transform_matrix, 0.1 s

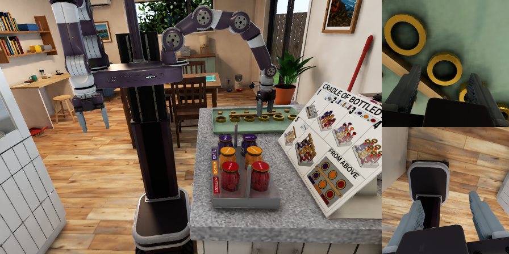R 362 -136 174, -1 0 -100, 23 -97 0, 68. L 97 646 51, 0 0 -100, 42 -91 0, 70. Base. Camera 1096 170 480, -90 6 -43, 10 99 -6
right matrix: 0.973 0.232 -0.008 0.362 0.232 -0.973 -0.003 -0.136 -0.008 0.002 -1.000 0.174; gripper: 0.068
left matrix: 0.908 0.419 -0.003 0.097 0.419 -0.908 0.001 0.646 -0.003 -0.003 -1.000 0.051; gripper: 0.070
base: 0.000 0.000 0.000

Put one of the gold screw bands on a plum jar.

left matrix: 0.908 0.420 -0.003 0.097 0.420 -0.907 0.003 0.647 -0.002 -0.004 -1.000 0.048
base: 0.000 0.000 -0.001
